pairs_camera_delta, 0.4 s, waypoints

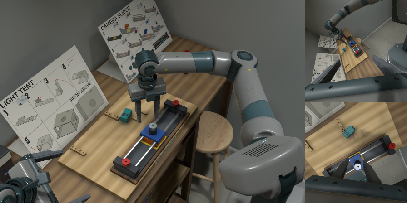R -19 58 1432, 0 72 70, 94 -23 24, 56. L -215 197 986, 41 -2 91, 55 80 -23, 128. Base. Camera 1983, 0 -72 -70

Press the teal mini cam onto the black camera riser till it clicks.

R: position x=-31 y=-15 z=+38 rotation rx=+0.5 ry=-36.7 rz=-35.4 grip=+13 | L: position x=+0 y=+0 z=+0 | base forward=+0 left=+0 turn_left=+0.0
